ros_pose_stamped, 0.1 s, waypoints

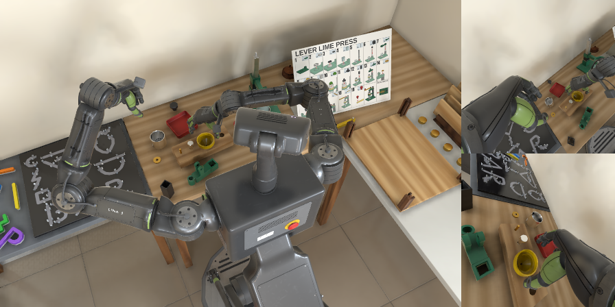R 455 21 99, 2 0 -100, 66 75 1, 85, tips 15 -3 124, 24 97 126, 6 96 125, -10 40 66, -21 39 59. L 398 226 411, -6 -25 -97, -96 26 -1, 35, tips 16 -21 125, 21 -72 125, 5 -72 125, -13 -72 122, -27 -75 109. Base. Camera -429 274 1309, 52 -21 -83, -41 -91 -3
right_pose: {position: {x: 0.4548, y: 0.0206, z: 0.0986}, orientation: {x: 0.355, y: 0.935, z: 0.003, w: 0.009}}
right_gripper: {position: 0.0850}
right_thumb: {thumb_x: 0.0151, thumb_y: -0.0033, thumb_z: 0.1243}
right_index: {index_x: 0.0235, index_y: 0.0969, index_z: 0.1256}
right_middle: {middle_x: 0.0063, middle_y: 0.0964, middle_z: 0.1251}
right_ring: {ring_x: -0.0098, ring_y: 0.0405, ring_z: 0.0661}
right_little: {little_x: -0.0214, little_y: 0.0391, little_z: 0.0595}
left_pose: {position: {x: 0.3983, y: 0.2263, z: 0.4111}, orientation: {x: 0.601, y: -0.789, z: 0.082, w: 0.101}}
left_gripper: {position: 0.0354}
left_thumb: {thumb_x: 0.0156, thumb_y: -0.0214, thumb_z: 0.1246}
left_index: {index_x: 0.0209, index_y: -0.0719, index_z: 0.1251}
left_middle: {middle_x: 0.0045, middle_y: -0.0716, middle_z: 0.1254}
left_ring: {ring_x: -0.0128, ring_y: -0.0720, ring_z: 0.1215}
left_little: {little_x: -0.0274, little_y: -0.0748, little_z: 0.1087}
base: {forward: 0.0000, left: 0.0000, turn_left: 0.000}

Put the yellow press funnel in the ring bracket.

right_pose: {position: {x: 0.4542, y: 0.0200, z: 0.0861}, orientation: {x: 0.349, y: 0.937, z: 0.004, w: 0.013}}
right_gripper: {position: 0.0862}
right_thumb: {thumb_x: 0.0151, thumb_y: -0.0036, thumb_z: 0.1242}
right_index: {index_x: 0.0234, index_y: 0.0967, index_z: 0.1256}
right_middle: {middle_x: 0.0063, middle_y: 0.0966, middle_z: 0.1251}
right_ring: {ring_x: -0.0098, ring_y: 0.0405, ring_z: 0.0662}
right_little: {little_x: -0.0210, little_y: 0.0391, little_z: 0.0597}
left_pose: {position: {x: 0.3984, y: 0.2260, z: 0.4112}, orientation: {x: 0.601, y: -0.789, z: 0.082, w: 0.101}}
left_gripper: {position: 0.0359}
left_thumb: {thumb_x: 0.0155, thumb_y: -0.0215, thumb_z: 0.1247}
left_index: {index_x: 0.0210, index_y: -0.0728, index_z: 0.1253}
left_middle: {middle_x: 0.0045, middle_y: -0.0718, middle_z: 0.1255}
left_ring: {ring_x: -0.0127, ring_y: -0.0718, ring_z: 0.1219}
left_little: {little_x: -0.0273, little_y: -0.0748, little_z: 0.1087}
base: {forward: -0.0001, left: -0.0001, turn_left: 0.000}
